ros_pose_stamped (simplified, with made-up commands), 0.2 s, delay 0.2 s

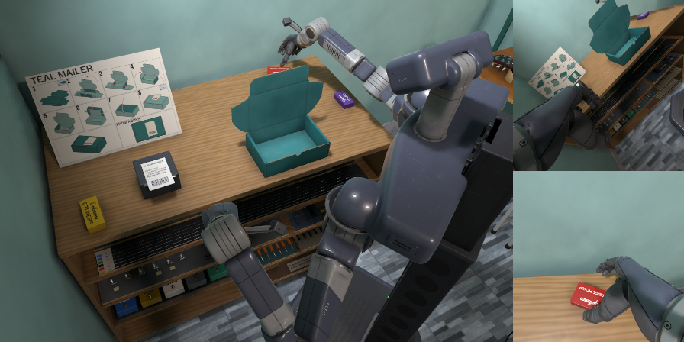R 704 -498 923, 36 30 -88, 56 -82 -6, 81, tips 15 -1 124, 24 95 125, 6 95 125, -9 41 65, -21 39 59. L 310 345 1039, 6 -6 -100, -70 71 -9, 59, tips 15 -10 124, 24 -84 125, 7 -84 125, -10 -40 67, -21 -38 59. Base. Camera -30 731 1839, 38 -55 -75, -82 -58 1
right_pose: {position: {x: 0.7038, y: -0.4981, z: 0.9232}, orientation: {x: -0.929, y: -0.280, z: -0.222, w: 0.097}}
right_gripper: {position: 0.0812}
right_thumb: {thumb_x: 0.0147, thumb_y: -0.0012, thumb_z: 0.1241}
right_index: {index_x: 0.0239, index_y: 0.0948, index_z: 0.1253}
right_middle: {middle_x: 0.0063, middle_y: 0.0952, middle_z: 0.1254}
right_ring: {ring_x: -0.0095, ring_y: 0.0407, ring_z: 0.0655}
right_little: {little_x: -0.0211, little_y: 0.0388, little_z: 0.0593}
left_pose: {position: {x: 0.3098, y: 0.3448, z: 1.0385}, orientation: {x: -0.379, y: 0.924, z: -0.040, w: 0.018}}
left_gripper: {position: 0.0592}
left_thumb: {thumb_x: 0.0149, thumb_y: -0.0096, thumb_z: 0.1240}
left_index: {index_x: 0.0241, index_y: -0.0839, index_z: 0.1250}
left_middle: {middle_x: 0.0066, middle_y: -0.0838, middle_z: 0.1253}
left_ring: {ring_x: -0.0099, ring_y: -0.0398, ring_z: 0.0666}
left_little: {little_x: -0.0214, little_y: -0.0385, little_z: 0.0591}
base: {forward: 0.0000, left: 0.0000, turn_left: 0.000}

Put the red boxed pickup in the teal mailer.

right_pose: {position: {x: 0.7110, y: -0.4930, z: 0.8833}, orientation: {x: -0.928, y: -0.284, z: -0.221, w: 0.098}}
right_gripper: {position: 0.0810}
right_thumb: {thumb_x: 0.0148, thumb_y: -0.0013, thumb_z: 0.1241}
right_index: {index_x: 0.0239, index_y: 0.0950, index_z: 0.1253}
right_middle: {middle_x: 0.0063, middle_y: 0.0952, middle_z: 0.1246}
right_little: {little_x: -0.0209, little_y: 0.0388, little_z: 0.0595}
left_pose: {position: {x: 0.3098, y: 0.3450, z: 1.0385}, orientation: {x: -0.380, y: 0.924, z: -0.040, w: 0.019}}
left_gripper: {position: 0.0591}
left_thumb: {thumb_x: 0.0149, thumb_y: -0.0097, thumb_z: 0.1240}
left_middle: {middle_x: 0.0066, middle_y: -0.0836, middle_z: 0.1253}
left_ring: {ring_x: -0.0100, ring_y: -0.0400, ring_z: 0.0670}
left_little: {little_x: -0.0209, little_y: -0.0385, little_z: 0.0589}
base: {forward: 0.0002, left: -0.0001, turn_left: 0.000}
